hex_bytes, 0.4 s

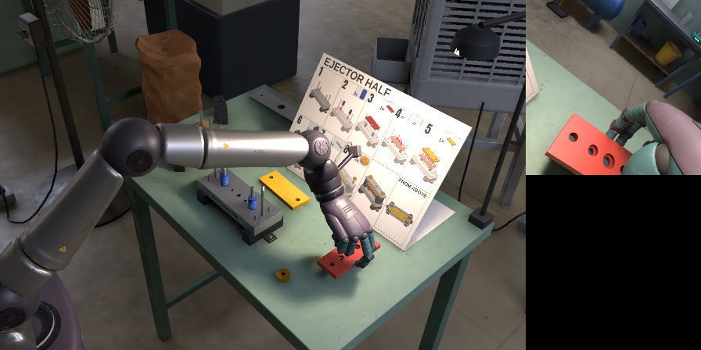R 182 866 792, 1 100 -2, 65 -2 -76, 48, tips 15 13 124, 23 76 125, 6 76 125, -10 41 58, -21 40 52. Base. Camera 918, 0 64 77, 100 0 0

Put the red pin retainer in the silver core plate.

7A76884AF7F78055C1A7C8008008008008008008008008008008008007FA80D7F7800800800
